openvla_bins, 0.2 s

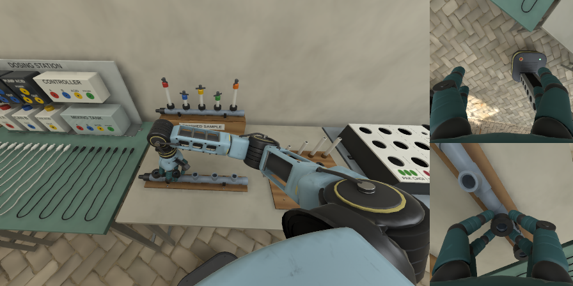R -159 123 595, 0 68 73, -57 60 -56, 22, tips 19 -19 130, 19 19 131, -19 19 130, -19 -18 130. L -462 237 217, 0 68 73, 87 -36 34, 112, tips 19 66 131, 19 -66 131, -19 -66 131, -19 66 131. Base. Head -29 47. Camera 1390, 0 -68 -73

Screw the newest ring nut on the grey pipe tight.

128 128 128 128 128 128 72 128 127 128 128 130 128 128 130 128 128 124 128 128 128 128 128 128 128 255 128 128 128 128 128 128 128 128 128 128 128 128 128 128 128 128 128
